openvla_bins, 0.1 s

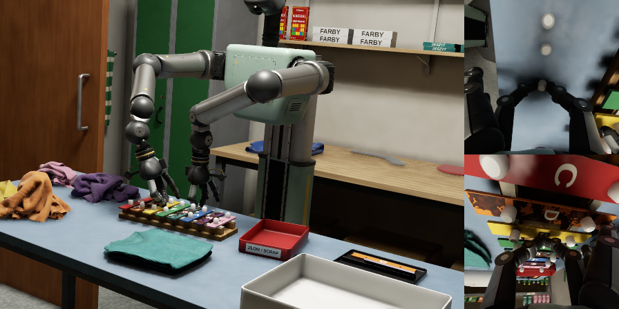R -217 151 1859, 34 94 7, 23 -15 96, 0, tips 0 -6 141, 23 94 136, 0 3 144, -23 78 145. L -114 174 2001, -5 97 22, -47 17 -87, 11, tips 0 16 145, 23 -94 136, 0 -12 147, -23 -95 136. Base. Camera 1380, 8 -98 -19

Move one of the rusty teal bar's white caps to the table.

128 128 128 128 128 128 0 128 128 128 128 128 128 128 128 128 128 128 128 128 128 128 128 128 128 18 128 129 128 128 128 128 128 126 128 128 128 128 128 128 128
